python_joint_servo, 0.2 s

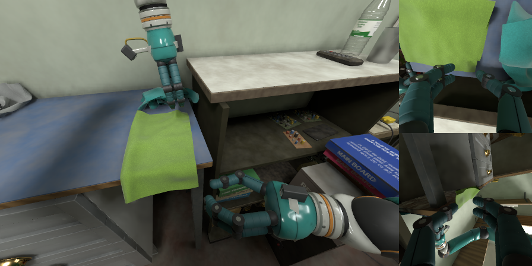R joints 39 55 -86 102 34 29 -74, 320 -30 800, 24 96 -11, -95 26 15, 27, tips 0 -22 146, 12 21 147, -12 21 147. L joints 87 33 -80 65 99 -77 -119, 536 63 885, -8 -13 -99, 97 22 -11, 38, tips 0 28 146, 12 -27 147, -12 -27 146. Torso joints 487. Base. Head 0 40. Camera 193 0 1053, 77 0 -64, 0 -100 0
right.servo_j([0.682, 0.951, -1.494, 1.778, 0.592, 0.508, -1.285])
right.gripper.move(0.027)
right.move_thumb(0.000, -0.022, 0.146)
right.move_index(0.012, 0.021, 0.147)
right.move_middle(-0.012, 0.021, 0.147)
left.servo_j([1.526, 0.575, -1.394, 1.129, 1.719, -1.350, -2.078])
left.gripper.move(0.038)
left.move_thumb(0.000, 0.028, 0.146)
left.move_index(0.012, -0.027, 0.147)
left.move_middle(-0.012, -0.027, 0.146)
torso.move(0.487)
base.move(0.000, 0.000, 0.000)
head.move(0.000, 0.699)

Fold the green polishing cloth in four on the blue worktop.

right.servo_j([0.696, 0.925, -1.490, 1.756, 0.594, 0.497, -1.275])
right.gripper.move(0.026)
right.move_thumb(0.000, -0.023, 0.146)
left.servo_j([1.515, 0.556, -1.397, 1.103, 1.711, -1.340, -2.089])
